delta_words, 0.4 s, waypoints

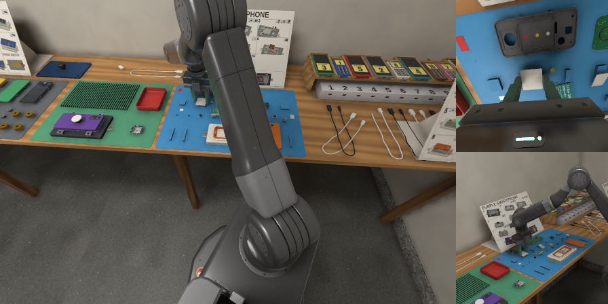R -114 575 687, 0 100 0, 99 0 -13, 41. Base. Camera 598, 0 81 58, 100 0 0

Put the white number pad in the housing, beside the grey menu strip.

R right 2 up 31 near 4 close 1
